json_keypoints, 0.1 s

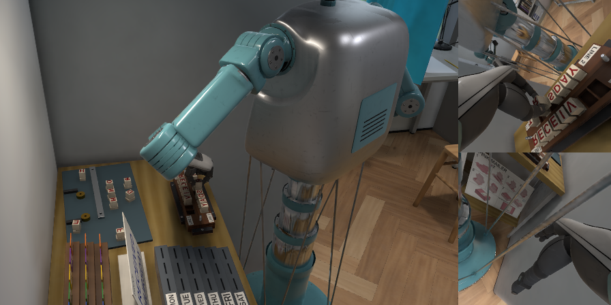R 161 -151 -5, -11 -10 -99, 76 63 -15, 96, tips 15 -12 123, 21 106 124, 4 106 125. L 228 236 67, 25 -16 -95, 49 87 -1, 6, tips 15 -33 124, 15 -62 125, 7 -45 62. Base. Camera -578 987 869, 57 -63 -53, -71 -70 7
{"right": {"points": [174.3, -138.9, 113.8, 116.7, -187.4, 3.8, 204.9, -114.0, -13.6], "thumb": [15.0, -12.0, 123.1], "index": [21.2, 105.6, 124.2], "middle": [4.0, 106.3, 125.3]}, "left": {"points": [198.1, 254.6, 181.7, 234.8, 246.8, 67.0, 222.1, 224.4, 67.4], "thumb": [15.0, -32.7, 123.9], "index": [15.4, -62.1, 124.7], "middle": [6.8, -44.7, 62.4]}, "base": [0.0, 0.0, 0.000]}

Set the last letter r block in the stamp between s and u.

{"left": {"points": [198.4, 256.0, 168.6, 234.0, 245.0, 54.1, 224.2, 227.6, 54.4], "thumb": [16.1, -46.7, 119.4], "index": [17.3, -47.9, 120.0], "middle": [6.8, -44.7, 62.3]}, "base": [-0.3, 0.0, 0.000]}
